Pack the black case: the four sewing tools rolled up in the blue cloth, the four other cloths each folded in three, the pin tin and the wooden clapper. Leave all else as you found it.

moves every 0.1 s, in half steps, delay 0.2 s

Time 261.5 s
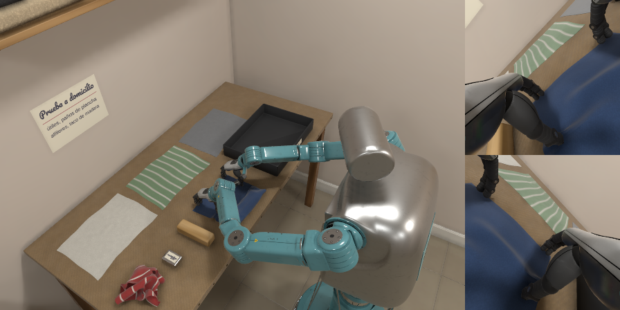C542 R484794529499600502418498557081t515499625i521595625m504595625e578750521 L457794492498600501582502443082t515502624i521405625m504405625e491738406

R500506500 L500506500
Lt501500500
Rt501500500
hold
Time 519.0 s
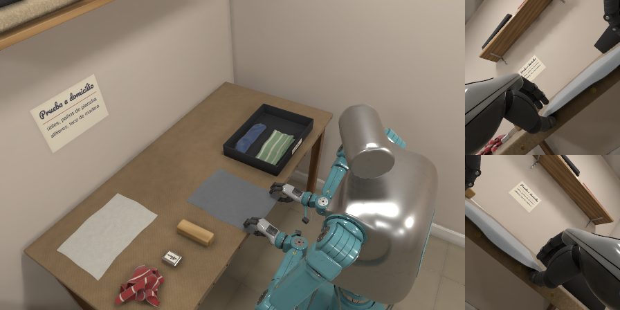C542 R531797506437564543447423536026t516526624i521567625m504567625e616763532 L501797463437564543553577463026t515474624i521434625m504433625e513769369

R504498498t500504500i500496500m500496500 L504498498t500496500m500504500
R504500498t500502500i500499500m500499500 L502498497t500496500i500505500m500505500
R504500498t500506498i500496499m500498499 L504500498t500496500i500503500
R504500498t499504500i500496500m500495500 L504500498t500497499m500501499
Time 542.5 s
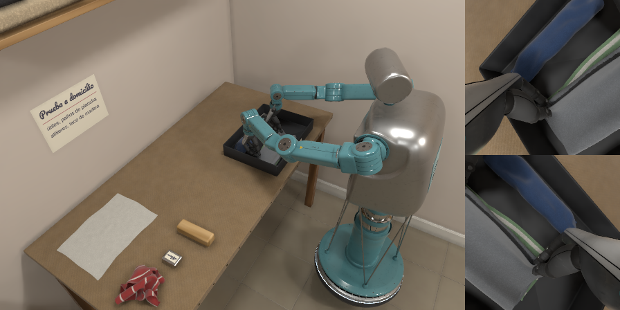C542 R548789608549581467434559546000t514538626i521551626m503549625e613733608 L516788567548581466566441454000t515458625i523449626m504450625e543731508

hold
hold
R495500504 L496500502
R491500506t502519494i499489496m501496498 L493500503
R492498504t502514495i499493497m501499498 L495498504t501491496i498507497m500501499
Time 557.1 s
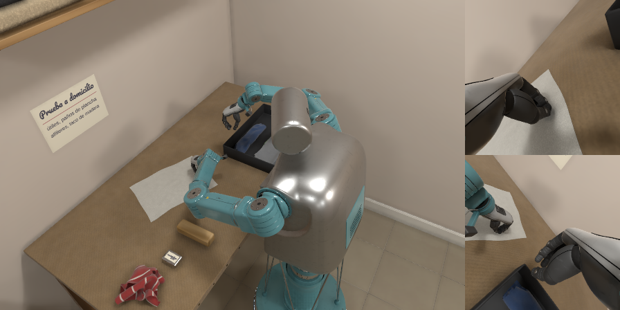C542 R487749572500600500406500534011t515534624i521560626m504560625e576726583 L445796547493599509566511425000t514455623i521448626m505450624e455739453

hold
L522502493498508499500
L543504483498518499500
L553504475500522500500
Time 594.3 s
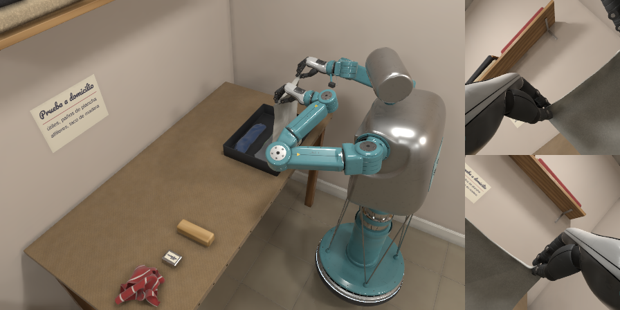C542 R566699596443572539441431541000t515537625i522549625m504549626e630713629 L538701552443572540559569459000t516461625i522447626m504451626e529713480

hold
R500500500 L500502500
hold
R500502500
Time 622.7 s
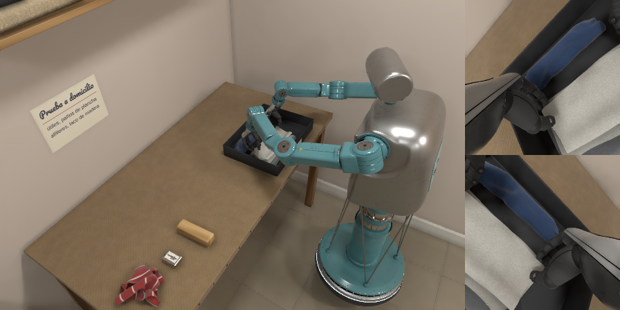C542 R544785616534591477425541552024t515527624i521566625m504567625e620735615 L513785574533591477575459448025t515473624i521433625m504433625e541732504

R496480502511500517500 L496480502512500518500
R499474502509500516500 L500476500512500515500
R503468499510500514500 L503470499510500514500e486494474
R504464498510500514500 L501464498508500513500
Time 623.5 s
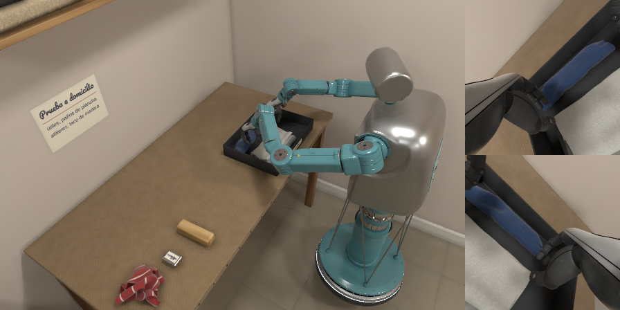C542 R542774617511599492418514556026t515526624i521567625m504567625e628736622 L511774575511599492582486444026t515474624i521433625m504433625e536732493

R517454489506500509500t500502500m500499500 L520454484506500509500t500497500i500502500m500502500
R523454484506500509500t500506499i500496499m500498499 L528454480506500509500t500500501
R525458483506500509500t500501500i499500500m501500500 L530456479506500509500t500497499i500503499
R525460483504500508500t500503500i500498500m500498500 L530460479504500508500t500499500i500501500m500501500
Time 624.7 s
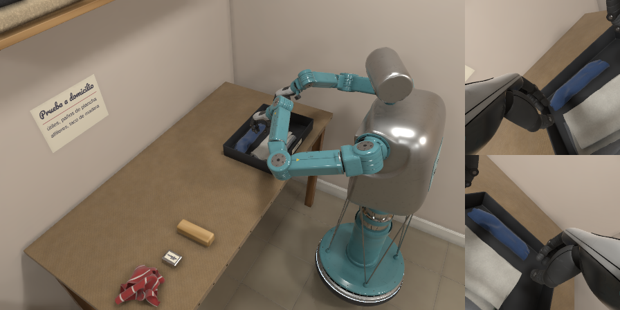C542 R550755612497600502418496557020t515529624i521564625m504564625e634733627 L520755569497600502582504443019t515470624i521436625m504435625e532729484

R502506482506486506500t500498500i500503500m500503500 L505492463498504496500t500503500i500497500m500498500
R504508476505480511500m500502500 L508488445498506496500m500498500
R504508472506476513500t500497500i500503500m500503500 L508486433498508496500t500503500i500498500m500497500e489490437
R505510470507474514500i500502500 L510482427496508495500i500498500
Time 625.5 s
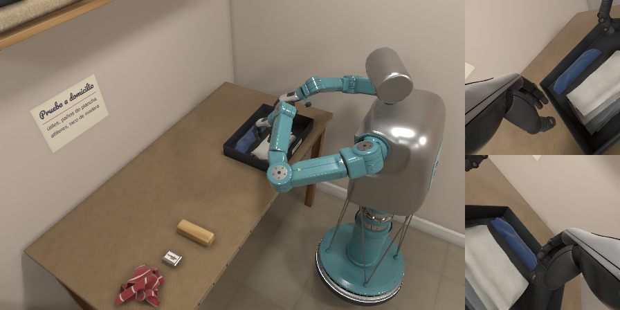C542 R551758603482598507407481532030t515525624i521569625m504570625e640737629 L523750548501600499578499437029t515475624i521431625m504431625e530727467

R505510467502472516500t500497500i500503500m500503500 L510482423496508495500t500502500i500498500m500498500
R504510472502474516500m500502500 L510484430496508495500t500502500i500498500m500498500
R504510476501476513500t500497500i500502500m500503500 L508486438496508495500t500502500i500498500m500498500
R502508482501480510500i500502500 L506488451496506495500t500503500i500497500m500497500
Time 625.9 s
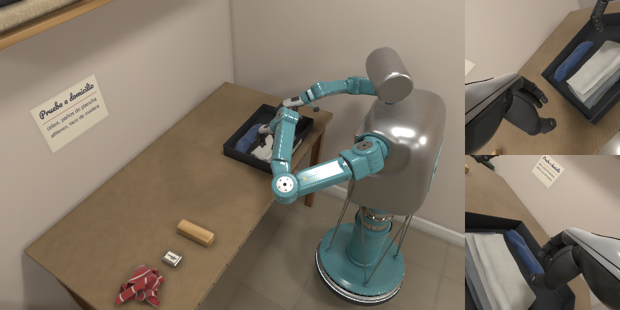C542 R551760596470595504406470512035t515522624i521572625m504572625e647740631 L526746531504600496574495433034t515478624i521429625m504428625e531725451

R503506485500486507500 L504490462497504498500i500498500m500498500
R503504492499492504500 L502494479
L502498494498500499500
L500500500
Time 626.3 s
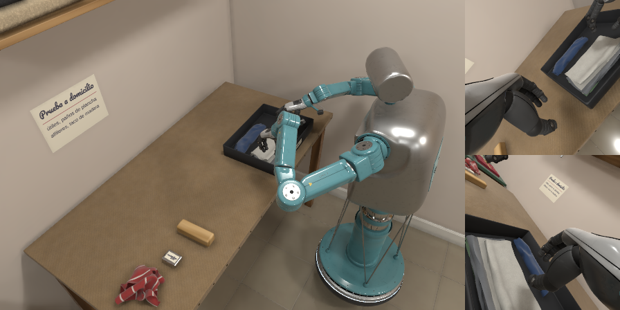C542 R552761592463593500407463499040t515520624i521574625m504574625e652742631 L527744521506600494571492430040t515480624i521426625m504426625e534722440

hold
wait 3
L498500499
hold
hold
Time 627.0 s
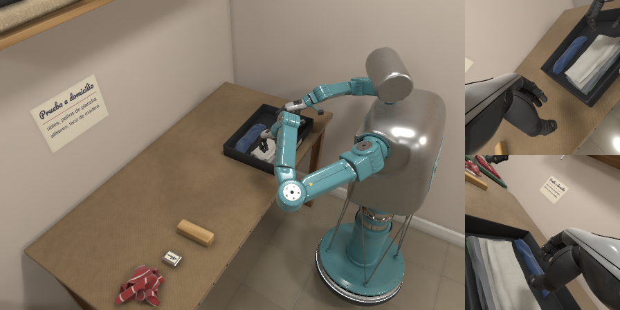C542 R552761592463593500407463499040t515520624i521574625m504574625e652742631 L527744521506600494571491430040t515481624i521426625m504426625e534722439

hold
B500502500
B500506500
B500511500
L498502499 B501517500
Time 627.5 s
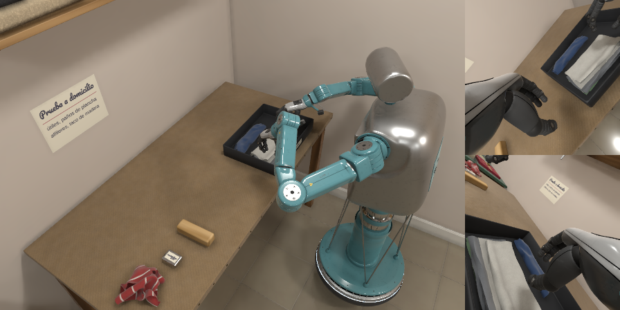C542 R552761592463593500407463499040t515520624i521574625m504574625e652742631 L526744520506600494571491430040t515481624i521426625m504426625e534722439

B501523500
R498500499 B501529500
B501534500
B501539500
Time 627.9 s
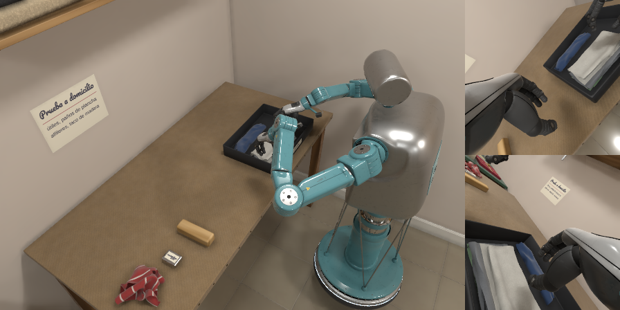C542 R548761586463593500407463499040t515520624i521574625m504574625e648742626 L522744515506600494571491430040t515481624i521426625m504426625e530722433

B501544500
B501549500
B501553500
B502557499
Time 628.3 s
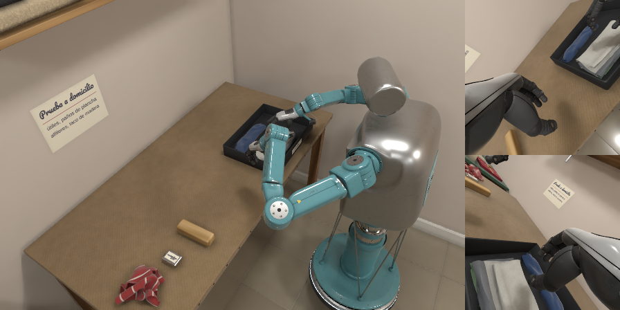C542 R538761573463593500407463499040t515520624i521574625m504574625e638742612 L512744501506600494571491430040t515481624i521426625m504426625e520722420

B502560499
B502563500
B501566500
B502569500
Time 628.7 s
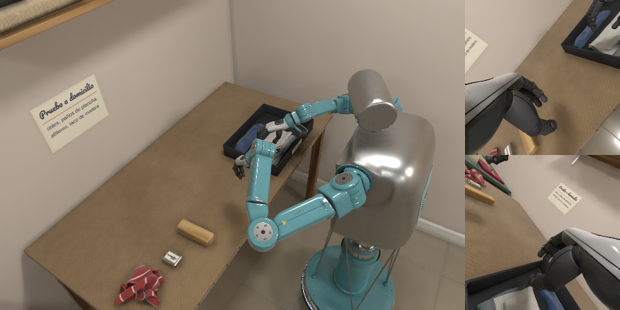C542 R523761553463593500407463499040t515520624i521574625m504574625e624742592 L498744482506600494571491430040t515481624i521426625m504426625e505722400

B502571500
B502572500
B502572500
B502573500
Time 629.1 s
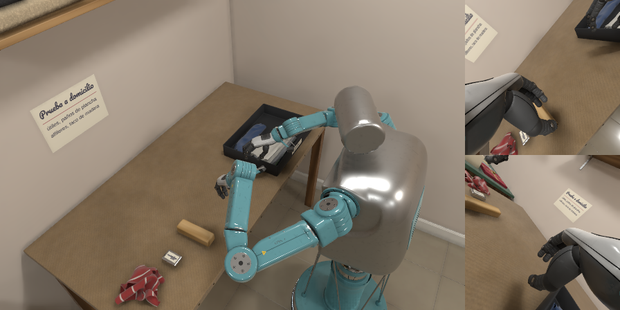C542 R506761528463593500407463499040t515520624i521574625m504574625e606742568 L480744457506600494571491430040t515481624i521426625m504426625e487722376

B502573499
B502573499
B502571500
B502570500
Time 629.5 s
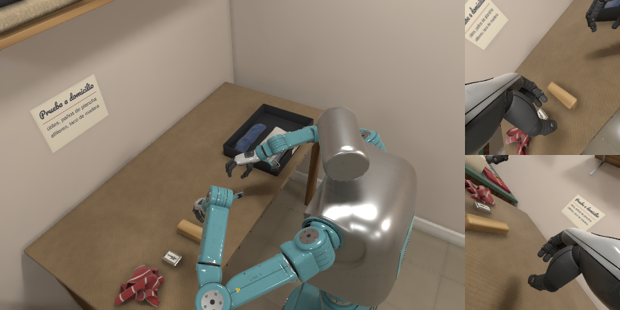C542 R487761502463593500407463499040t515520624i521574625m504574625e587742542 L461744431506600494571491430040t515481624i521426625m504426625e469722350

B502568500
B502566500
B502563500
B501559500
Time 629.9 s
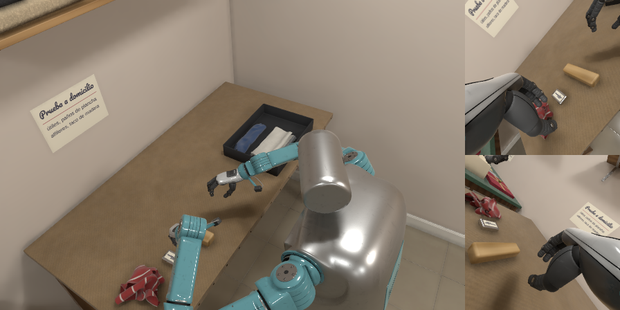C542 R469761477463593500407463499040t515520624i521574625m504574625e569742517 L443744406506600494571491430040t515481624i521426625m504426625e450722325

B501555500
B501552499
B502548499
B502543500
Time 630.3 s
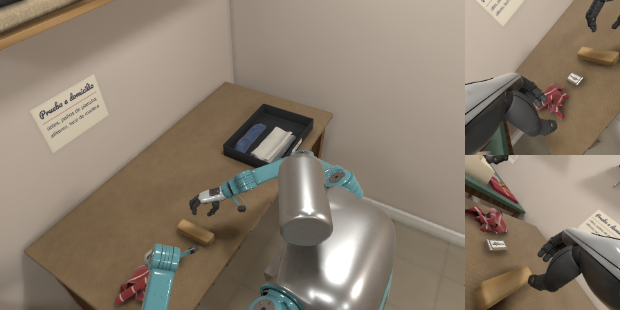C542 R453761456463593500407463499040t515520624i521574625m504574625e554742495 L428744385506600494571491430040t515481624i521426625m504426625e435722304

B501538500
B500533500
B500527500
B501521500
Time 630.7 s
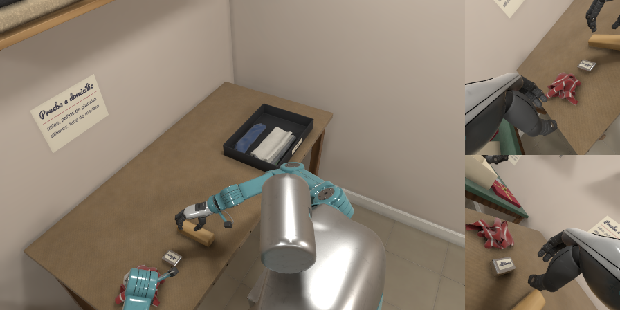C542 R442761441463593500407463499040t515520624i521574625m504574625e542742480 L416744370506600494571491430040t515481624i521426625m504426625e423722288

B501516500
B500510500
hold
hold
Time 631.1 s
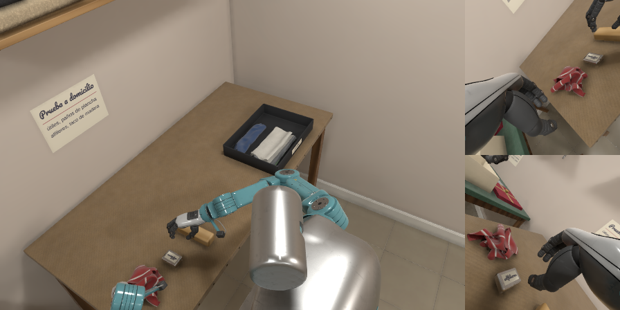C542 R436761433463593500407463499040t515520624i521574625m504574625e537742472 L410744362506600494571491430040t515481624i521426625m504426625e417722280

hold
L500500500
hold
hold
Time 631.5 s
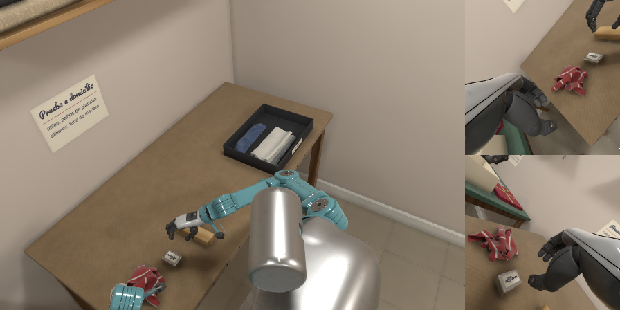C542 R436761432463593500407463499040t515520624i521574625m504574625e536742471 L410744361506600494571491430040t515481624i521426625m504426625e417722279

hold
R492506494499494504500i500499500m500499500
R484510487499486512500i500499500m500499500
R479516481499480516500t501504500i500497500
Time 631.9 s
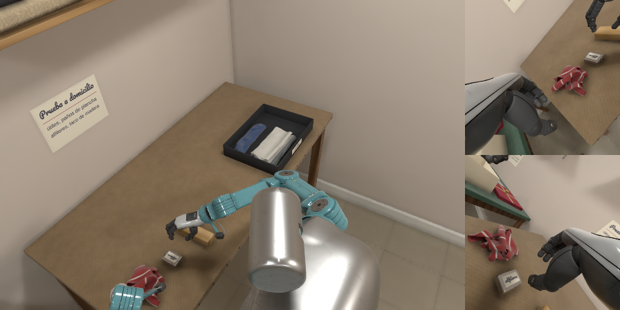C542 R435761432462593500407462499040t515520624i521574625m504574625e536742471 L410744361506600494571491430040t515481624i521426625m504426625e417722279

R474518478498478518500t501501500i500499500m500499500
R469520477497476519500t501503500i500498500m500499500
R468522476497474519500t500500501i500499500m500499500
R469524477494474520500t500503500i500497500m500499500
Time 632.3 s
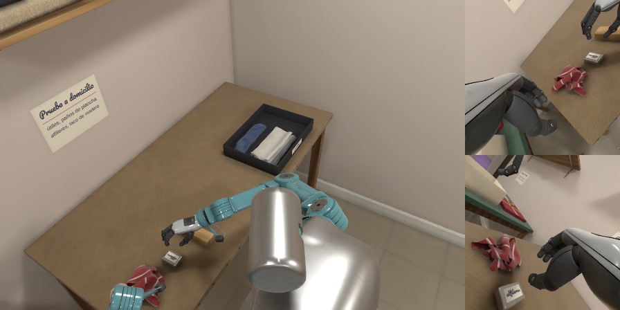C542 R430764427453588493413452486036t515521624i521572625m504573625e537745470 L410744361506600494571491430040t515481624i521426625m504426625e417722279

R471524478492474519500t499500500i500499500m500499500
R472524481493478517500m500499500
R474522485496482514500t500499500i500501500
R479526488495484511500
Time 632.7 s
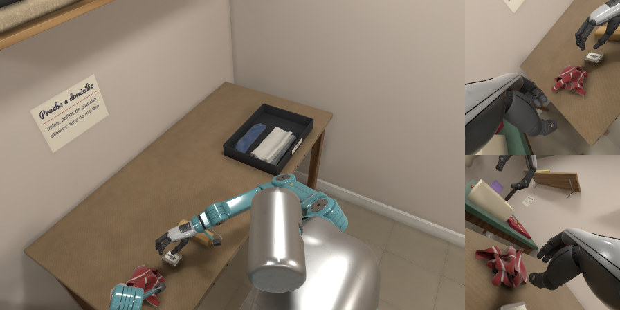C542 R423769422443580480425440473033t515523624i521570625m504572625e535745469 L410744361506600494571491430040t515481624i521426625m504426625e417722279

R479526491494486508500
R481530492494488508500
R483532493497490508500
R484532494497490508500
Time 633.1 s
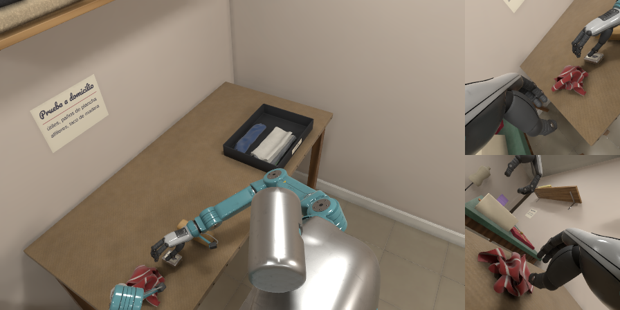C542 R418774420440574470433433467034t515522624i521571625m504572625e528739469 L410744361506600494571491430040t515481624i521426625m504426625e417722279

R484528494497490505500
R486524496498492503500
R491518496498494503500
R497512498
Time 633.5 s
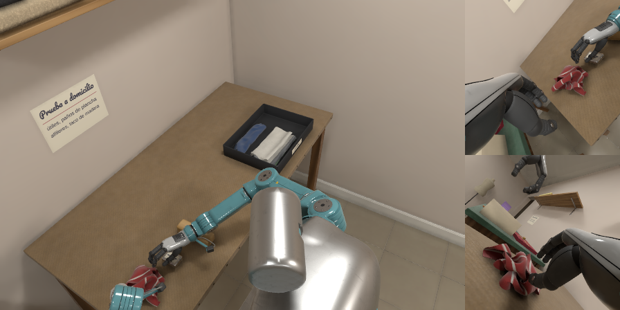C542 R415781418439571464439429464034t515522624i521571625m504572625e520736467 L410744361506600494571491430040t515481624i521426625m504426625e417722279

hold
hold
hold
R493504496
R486506493
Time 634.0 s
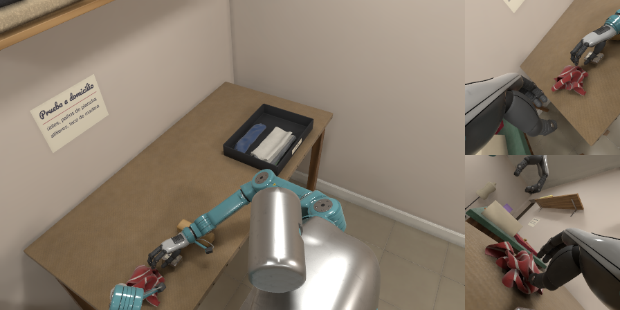C542 R414783418439570462441428464034t515522624i521571625m504572625e517736466 L410744361506600494571491430040t515481624i521426625m504426625e417722279

R481508490
R481508490
R482508488
R482506488
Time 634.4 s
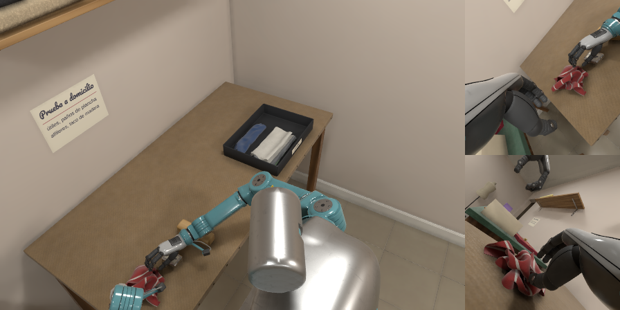C542 R411784416439570462441428464034t515522624i521571625m504572625e515736464 L410744361506600494571491430040t515481624i521426625m504426625e417722279

R482506488
R481504490
R484502492m500499500
R486498493m500501500
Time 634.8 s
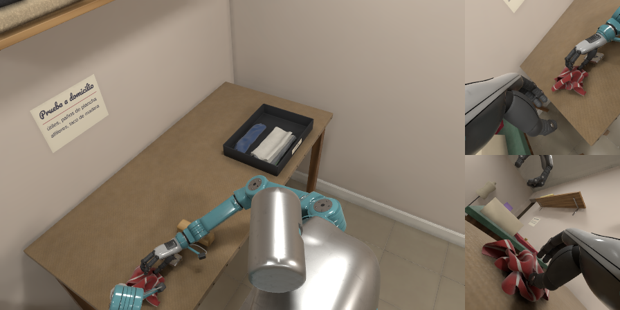C542 R407785414439570462441428464034t515522624i521571625m504572625e511738460 L410744361506600494571491430040t515481624i521426625m504426625e417722279

R489498495t500504500i500497500m500499500
R489498495t500502500i500498500m500498500
R489498495t500503500i500498500m500498500
R488496497t500501500
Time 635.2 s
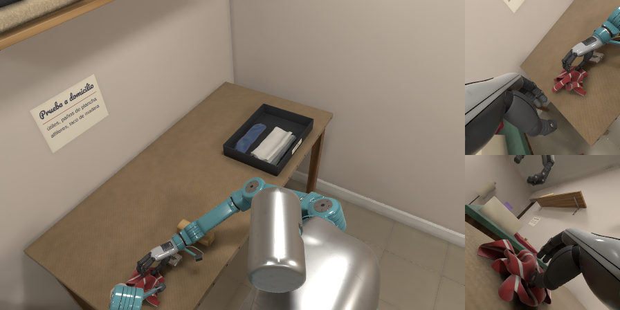C542 R404785412439570462441428464031t515524624i521570625m504571625e508738458 L410744361506600494571491430040t515481624i521426625m504426625e417722279

R489494498t500502500i500498500
R491494499t500507499i500495499m500498500
R494496501t500499500i501500500m500499500
Rt500498500i500502500
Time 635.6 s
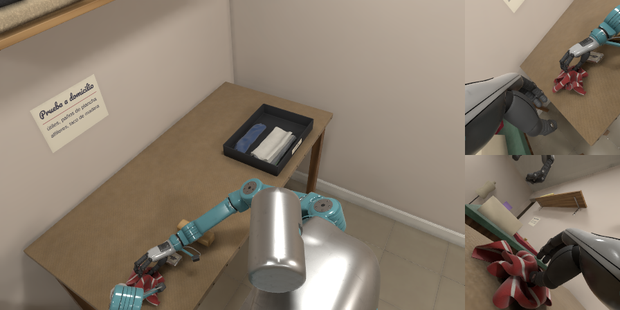C542 R402784412439570462441428464028t515526624i521568625m504570625e506737456 L410744361506600494571491430040t515481624i521426625m504426625e417722279

hold
hold
hold
R497500501498500499500t500501500i500498500m500498500
R494500498495500497500t500503500i500499500m500499500
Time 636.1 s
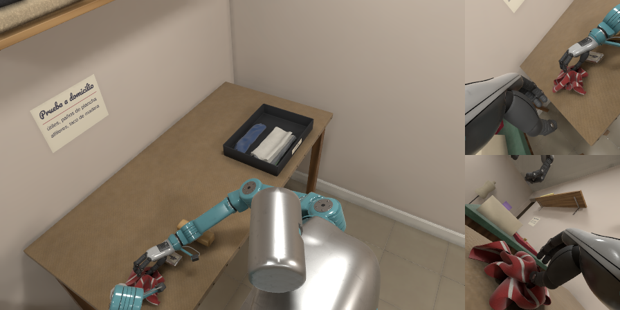C542 R401784412439570462441428464028t515526624i521568625m504568625e505737456 L410744361506600494571491430040t515481624i521426625m504426625e417722279

R491498499492500494500t500501500i500499500m500498500
R491498499492500494500t500501500m500499500
R493500500492500494500t500505499i500496499m500498499
R494500501491500496500t500504500i500496500m500496500
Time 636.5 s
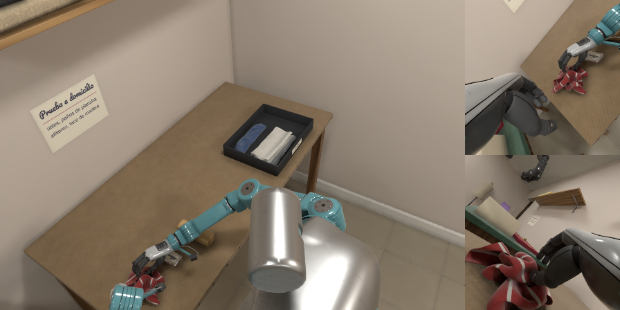C542 R400784411441570460439428467025t515527624i521567625m504567625e504736455 L410744361506600494571491430040t515481624i521426625m504426625e417722279

R496500502492500494500
R497502501492500494500t500502501i500497501m500496501
R497502501493500496500t500503500i500496500m500496500
R499504502493500496500t500504500i500495500m500495500
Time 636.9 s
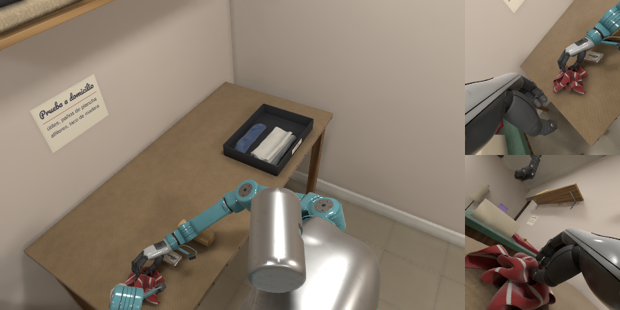C542 R399784412443569455436429471017t515531624i521563625m504563625e502735453 L410744361506600494571491430040t515481624i521426625m504426625e417722279

R499504502493500496500t500504500i500495500m500495500
R499506502493502496500t500504500i500495500m500495500
R499504502495502497500t500504500i500495500m500495500
R500502500497500498500t499504500i500494500m500495500
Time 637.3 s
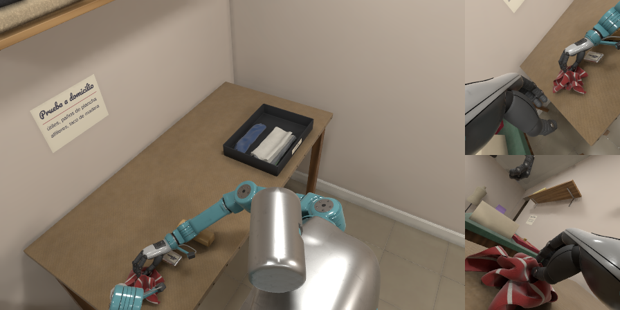C542 R399784412445568452434429475008t516535624i521558626m504557625e501735452 L410744361506600494571491430040t515481624i521426625m504426625e417722279

Rt499504500i500494500m500495500
Rt500505500i500494499m500495500
Rt500506499i500493498m500494499
Ri500495499m500497499
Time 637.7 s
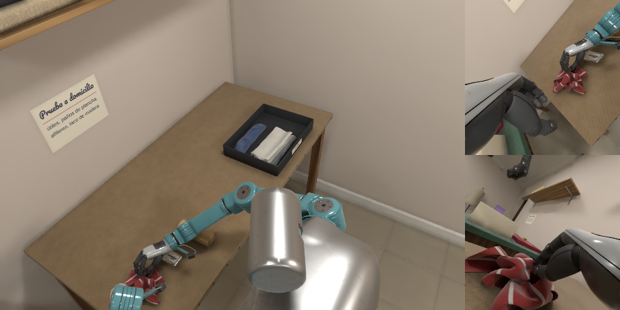C542 R399785412446568450433430476000t515537625i521553626m504552626e500735451 L410744361506600494571491430040t515481624i521426625m504426625e417722279

Rt501511496i499492497m500496497
Rt501517495i498489496m500494497
Rt501519494i498489496m501493497
Rm501494497
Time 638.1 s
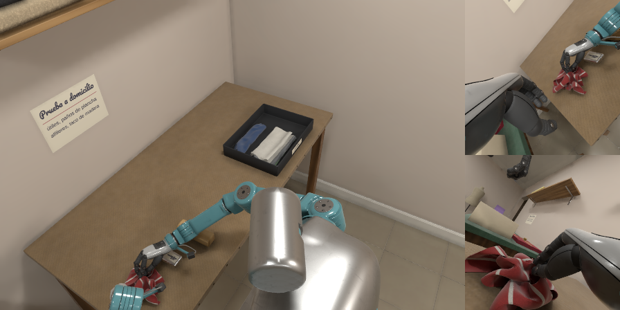C542 R399785412446568450433430476000t515536626i522550625m504551626e500735451 L410744361506600494571491430040t515481624i521426625m504426625e417722279

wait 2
R497494501
R497486501502500501500
R497478501
R498474503502500501500
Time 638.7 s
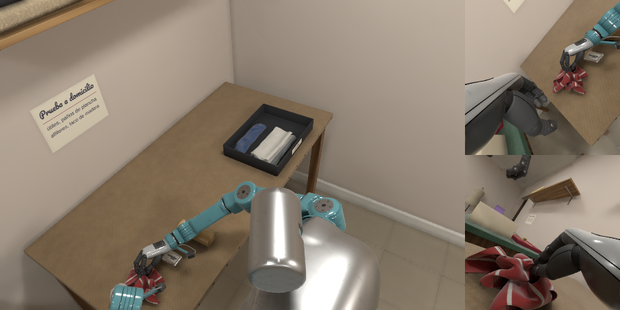C542 R398784412446568451433430476000t515537626i521551626m504551626e500735451 L410744361506600494571491430040t515481624i521426625m504426625e417722279

R496470502503500502500
R496470502
R496470502503500502500
R496468502
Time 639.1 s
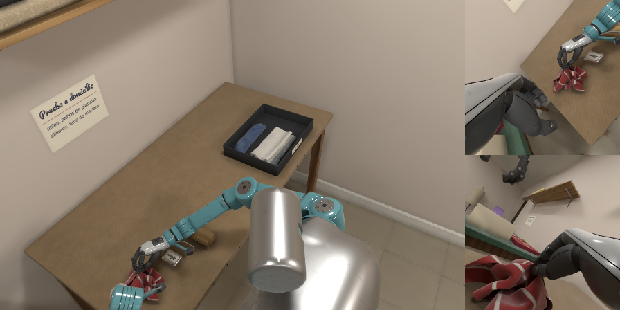C542 R398778412445569452434429475000t515537626i521551626m504551626e501732454 L410744361506600494571491430040t515481624i521426625m504426625e417722279

R496468502502500501500
R498470503503500502500
R498472503
R498476503502500501500
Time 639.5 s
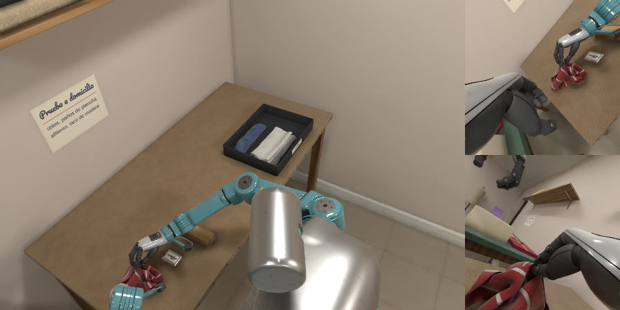C542 R397772413445569453434429474000t515537626i521551626m504551626e501728456 L410744361506600494571491430040t515481624i521426625m504426625e417722279

R497480501
R498486499502500501500
R500492500
R499496502
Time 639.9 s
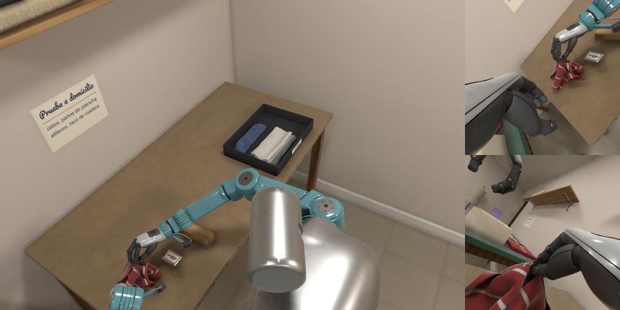C542 R397767413444569454435429473000t515537626i521551626m504551626e502725457 L410744361506600494571491430040t515481624i521426625m504426625e417722279

hold
hold
hold
hold
hold
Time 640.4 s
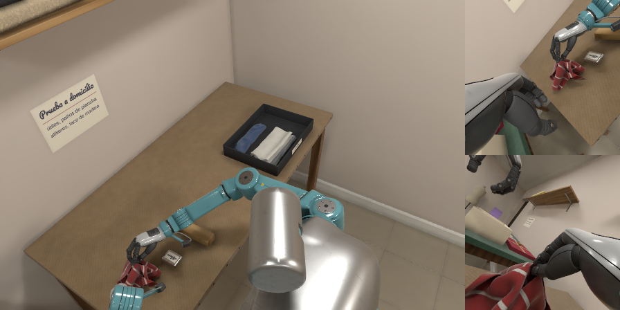C542 R396767413444569455435429472000t515537626i521551626m504551626e502724458 L410744361506600494571491430040t515481624i521426625m504426625e417722279

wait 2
R503482499502500501500 L502502504503502502500
R506462502502502501500 L504506508504504505500
R508446503503504502500 L505508511507506507500
R511440502505504503500 L507510512509506508500i500499500m500499500
